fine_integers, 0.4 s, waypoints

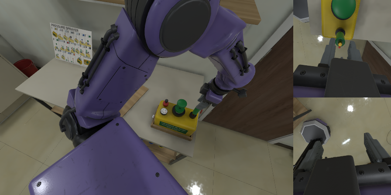R 416 -569 465, 0 0 -100, 0 -100 0, 94. L 473 97 276, -5 13 -99, 92 40 1, 30. Base. Head 48 56. Camera 98 52 747, 37 42 -83, 74 -67 0
41647,-56893,46477,31413,13,3,9400,47330,9724,27593,-16567,-25345,-1219,3044,0,0,0,8393,9766

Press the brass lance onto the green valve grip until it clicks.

41625,-56864,46489,31411,14,6,9400,46648,17625,29793,-18521,-24171,-1208,3044,-5,-2,3,8389,9765
